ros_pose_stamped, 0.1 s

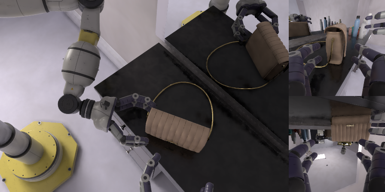R 967 -131 172, 34 92 -18, -94 35 0, 169, tips 29 -98 235, 29 97 235, -29 97 235, -29 -97 235. L 821 79 68, 99 -5 -13, -5 -100 -1, 132, tips 29 81 234, 29 -77 234, -29 -77 234, -29 76 234. Camera 863 -272 1018, -7 45 -89, 99 16 0
right_pose: {position: {x: 0.9672, y: -0.1309, z: 0.1724}, orientation: {x: -0.439, y: 0.629, z: 0.367, w: 0.526}}
right_gripper: {position: 0.1691}
right_thumb: {thumb_x: 0.0295, thumb_y: -0.0976, thumb_z: 0.2347}
right_index: {index_x: 0.0295, index_y: 0.0971, index_z: 0.2347}
right_middle: {middle_x: -0.0295, middle_y: 0.0971, middle_z: 0.2347}
right_ring: {ring_x: -0.0295, ring_y: -0.0975, ring_z: 0.2347}
left_pose: {position: {x: 0.8206, y: 0.0793, z: 0.0675}, orientation: {x: 0.752, y: -0.021, z: 0.659, w: 0.014}}
left_gripper: {position: 0.1322}
left_thumb: {thumb_x: 0.0295, thumb_y: 0.0811, thumb_z: 0.2342}
left_index: {index_x: 0.0295, index_y: -0.0767, index_z: 0.2343}
left_middle: {middle_x: -0.0295, middle_y: -0.0767, middle_z: 0.2343}
left_ring: {ring_x: -0.0295, ring_y: 0.0763, ring_z: 0.2341}

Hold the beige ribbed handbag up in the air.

right_pose: {position: {x: 0.9673, y: -0.1309, z: 0.1723}, orientation: {x: -0.439, y: 0.629, z: 0.367, w: 0.526}}
right_gripper: {position: 0.1700}
right_thumb: {thumb_x: 0.0295, thumb_y: -0.0983, thumb_z: 0.2348}
right_index: {index_x: 0.0295, index_y: 0.0975, index_z: 0.2346}
right_middle: {middle_x: -0.0295, middle_y: 0.0975, middle_z: 0.2346}
right_ring: {ring_x: -0.0295, ring_y: -0.0974, ring_z: 0.2346}
left_pose: {position: {x: 0.8590, y: 0.0733, z: 0.0604}, orientation: {x: 0.754, y: -0.025, z: 0.656, w: 0.019}}
left_gripper: {position: 0.1229}
left_thumb: {thumb_x: 0.0295, thumb_y: 0.0778, thumb_z: 0.2342}
left_index: {index_x: 0.0295, index_y: -0.0707, index_z: 0.2343}
left_middle: {middle_x: -0.0295, middle_y: -0.0707, middle_z: 0.2343}
left_ring: {ring_x: -0.0295, ring_y: 0.0703, ring_z: 0.2342}
